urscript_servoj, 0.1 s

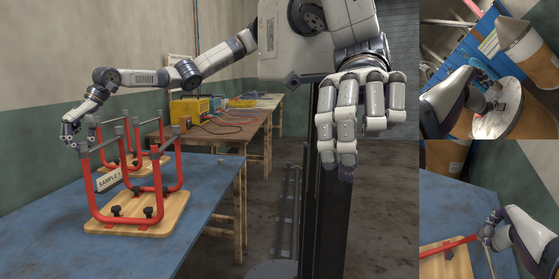R joints 62 1 -54 47 41 -56 9, 729 23 1008, 1 1 -100, 88 48 1, 21, tips 15 28 124, 24 63 125, 6 64 124, -10 43 56, -22 42 51. L joints -49 142 -51 136 -13 -87 -172, 286 603 1104, 28 49 -82, -61 -57 -55, 40, tips 15 -19 124, 23 -74 126, 6 -75 125, -10 -40 66, -21 -39 60. Torso joints 849. Base. Camera 462 830 1201, -15 -96 -25, -98 17 -4
servoj([1.0756, 0.0204, -0.9417, 0.8281, 0.7130, -0.9767, 0.1491]) # right
rq_move(200) # right
set_thumb([0.015, 0.028, 0.124]) # right
set_index([0.024, 0.063, 0.125]) # right
set_middle([0.006, 0.064, 0.124]) # right
set_ring([-0.010, 0.043, 0.056]) # right
set_little([-0.022, 0.042, 0.051]) # right
servoj([-0.8523, 2.4701, -0.8845, 2.3715, -0.2221, -1.5155, -3.0066]) # left
rq_move(148) # left
set_thumb([0.015, -0.019, 0.124]) # left
set_index([0.023, -0.074, 0.126]) # left
set_middle([0.006, -0.075, 0.125]) # left
set_ring([-0.010, -0.040, 0.066]) # left
set_little([-0.021, -0.039, 0.060]) # left
set_torso([0.849])
set_base([0.000, 0.000, 0.0000])

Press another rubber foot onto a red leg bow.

servoj([1.0780, 0.0261, -0.9397, 0.8430, 0.7138, -0.9942, 0.1545]) # right
rq_move(240) # right
set_thumb([0.018, 0.055, 0.114]) # right
set_index([0.022, 0.051, 0.121]) # right
set_middle([0.006, 0.053, 0.120]) # right
set_ring([-0.011, 0.043, 0.056]) # right
set_little([-0.021, 0.042, 0.051]) # right
servoj([-0.8510, 2.4711, -0.8870, 2.3733, -0.2235, -1.5163, -3.0055]) # left
rq_move(147) # left
set_ring([-0.010, -0.040, 0.065]) # left
set_base([0.000, 0.000, 0.0001])
